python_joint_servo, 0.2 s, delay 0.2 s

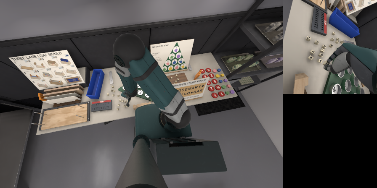R joints -50 43 138 -24 -9, 280 272 88, -8 -24 -97, 53 81 -24, 3, tips 15 34 124, 16 59 125, 7 45 63. Torso joints 827. Base. Head -3 68. Camera -3 171 893, 37 -2 -93, -5 -100 0
arm.servo_j([-0.864, 0.748, 2.408, -0.418, -0.158])
arm.gripper.move(0.003)
arm.move_thumb(0.015, 0.034, 0.124)
arm.move_index(0.016, 0.059, 0.125)
arm.move_middle(0.007, 0.045, 0.063)
torso.move(0.827)
base.move(0.000, 0.000, 0.000)
head.move(-0.046, 1.187)

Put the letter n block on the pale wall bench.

arm.servo_j([-1.141, 0.815, 2.323, -0.458, -0.113])
arm.gripper.move(0.000)
arm.move_thumb(0.017, 0.043, 0.121)
arm.move_index(0.018, 0.049, 0.122)
